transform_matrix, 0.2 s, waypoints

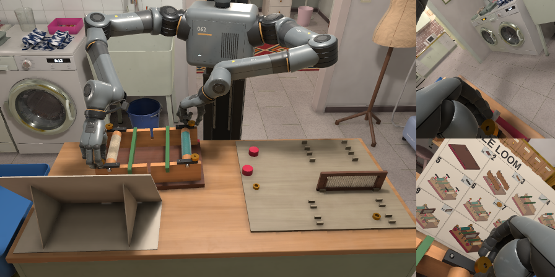R 695 -279 128, 4 0 -100, 99 10 4, 24, tips 16 26 124, 25 66 124, 6 67 124, -13 40 66. L 404 -47 130, 0 -4 -100, 11 99 -4, 25, tips 17 -24 124, 25 -66 125, 6 -66 124, -13 -40 66. Base. Camera 1439 228 839, -79 -16 -60, -21 98 1
right matrix: -0.103 0.994 0.037 0.695 0.995 0.103 0.000 -0.279 -0.004 0.036 -0.999 0.128; gripper: 0.024; thumb: 0.016 0.026 0.124; index: 0.025 0.066 0.124; middle: 0.006 0.067 0.124; ring: -0.013 0.040 0.066
left matrix: -0.994 0.113 0.003 0.404 0.113 0.993 -0.040 -0.047 -0.007 -0.039 -0.999 0.130; gripper: 0.025; thumb: 0.017 -0.024 0.124; index: 0.025 -0.066 0.125; middle: 0.006 -0.066 0.124; ring: -0.013 -0.040 0.066
base: 0.000 0.000 0.000

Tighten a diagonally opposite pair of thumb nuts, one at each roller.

right matrix: 0.185 0.982 0.039 0.696 0.983 -0.185 -0.009 -0.278 -0.002 0.040 -0.999 0.128; gripper: 0.007; thumb: 0.017 0.038 0.121; index: 0.025 0.062 0.123; middle: 0.006 0.063 0.122; ring: -0.013 0.040 0.063
left matrix: -0.878 0.479 -0.019 0.405 0.479 0.877 -0.034 -0.046 0.001 -0.039 -0.999 0.130; gripper: 0.007; thumb: 0.018 -0.037 0.121; index: 0.025 -0.061 0.124; middle: 0.006 -0.062 0.123; ring: -0.013 -0.040 0.063
